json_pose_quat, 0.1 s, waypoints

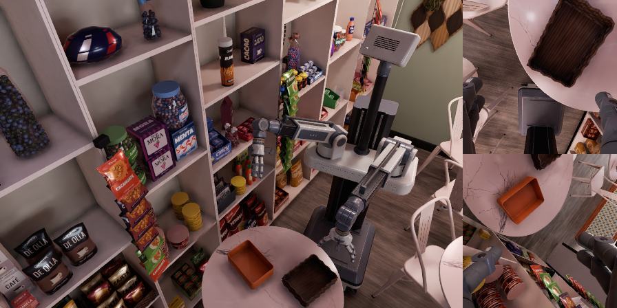R 554 -407 1195, 64 21 -74, 56 54 63, 89, tips 0 -54 145, 12 52 147, -12 52 147. L 667 48 1012, 0 0 -100, 0 -100 0, 126, tips 0 75 145, 12 -74 147, -12 -74 147. Camera 1549 85 2254, -65 -41 -64, -49 87 -5
{"right": {"position": [0.554, -0.407, 1.195], "rotation": [0.259, 0.408, 0.839, 0.250], "gripper": 0.089, "thumb": [0.000, -0.054, 0.145], "index": [0.012, 0.052, 0.147], "middle": [-0.012, 0.052, 0.147]}, "left": {"position": [0.667, 0.048, 1.012], "rotation": [0.000, -1.000, 0.000, 0.001], "gripper": 0.126, "thumb": [0.000, 0.075, 0.145], "index": [0.012, -0.074, 0.147], "middle": [-0.012, -0.074, 0.147]}}

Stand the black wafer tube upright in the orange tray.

{"right": {"position": [0.550, -0.420, 1.235], "rotation": [0.306, 0.480, 0.767, 0.297], "thumb": [0.000, -0.054, 0.146], "index": [0.012, 0.053, 0.147], "middle": [-0.012, 0.053, 0.147]}, "left": {"position": [0.667, 0.049, 1.012]}}
